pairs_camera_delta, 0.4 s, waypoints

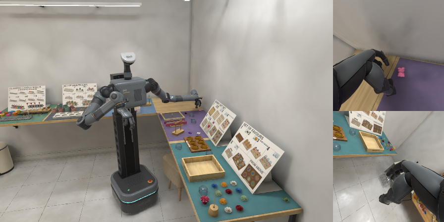R -266 104 1465, 0 94 35, 70 25 -67, 63, tips 17 7 124, 27 86 125, 6 86 125, -13 40 66. L 370 -42 2463, 1 94 35, -45 31 -83, 26, tips 17 -18 108, 27 -77 110, 6 -44 75, -13 -40 67. Base. Camera 871, -1 -94 -35

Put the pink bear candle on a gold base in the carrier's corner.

R: position x=+0 y=+0 z=+0 thumb thumb_x=+0 thumb_y=+0 thumb_z=+0 index index_x=+0 index_y=+1 index_z=+0 middle middle_x=+0 middle_y=+0 middle_z=+0 ring ring_x=+0 ring_y=+0 ring_z=+0 | L: position x=+20 y=+2 z=-9 rotation rx=+0.3 ry=+2.9 rz=+1.4 grip=-1 thumb thumb_x=+0 thumb_y=+1 thumb_z=+0 index index_x=+0 index_y=+2 index_z=-2 middle middle_x=+0 middle_y=+0 middle_z=+0 ring ring_x=+0 ring_y=+0 ring_z=+1 | base forward=+0 left=+0 turn_left=+0.0
